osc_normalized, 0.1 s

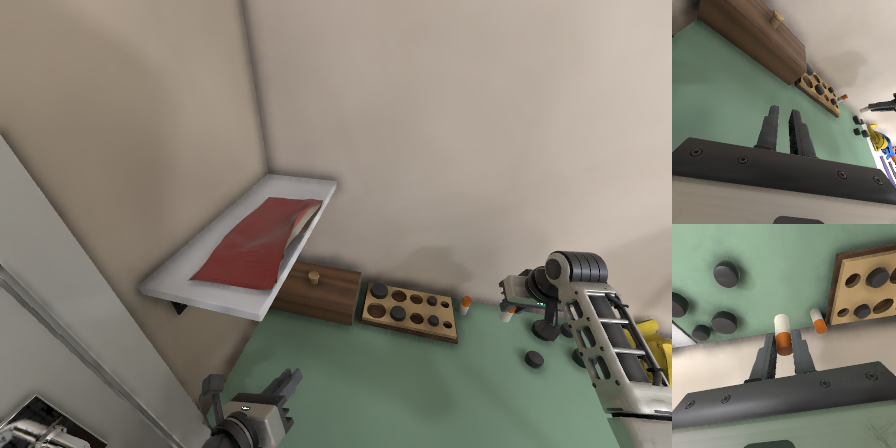R 511 -407 120, 36 -7 -93, 17 98 -1, 20. L 371 86 92, 81 -45 -37, -24 -84 49, 15. Base. Head 0 34. Camera 128 0 614, 83 0 -56, 0 -100 0

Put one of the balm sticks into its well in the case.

[0.062, 0.079, -0.002, 0.000, -0.012, 0.044, 0.70, 0.000, 0.000, 0.000, 0.000, 0.000, 0.000, 0.73, 0.000, 0.000, 0.000, 0.000, 0.000]
